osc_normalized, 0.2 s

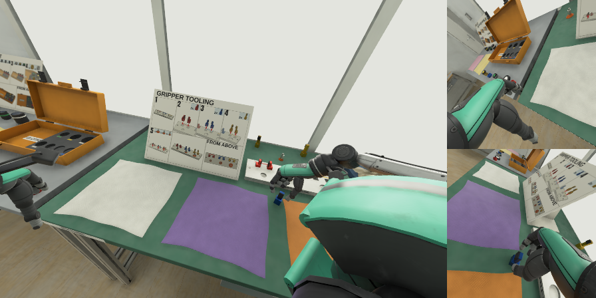R 240 -456 871, -6 16 -99, 96 28 -1, 21, tips 15 21 125, 15 72 126, 7 44 74, -10 40 66, -21 39 60. L 568 119 914, 0 0 -100, -100 0 0, 96, tips 15 12 123, 21 -106 124, 4 -106 125, -13 -107 122, -28 -104 102. Base. Head -40 29. Camera 143 -59 1275, 58 -57 -58, -64 -76 11

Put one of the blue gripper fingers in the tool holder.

[0.000, 0.000, 0.000, 0.000, 0.000, 0.000, 0.62, -0.001, 0.028, 0.000, 0.000, -0.019, 0.000, 0.000, 0.000, 0.000, 0.000, 0.000, 0.000, 0.000, 0.000, 0.000, 0.000, 0.000, 0.000, 0.000, 0.000, 0.000, -1.00, 0.000, 0.000, 0.000, 0.000, 0.000, 0.000, 0.000, 0.000, 0.000, 0.000, 0.000, 0.000, 0.000, 0.000, 0.000, 0.000, 0.000, 0.000, 0.000, 0.000]
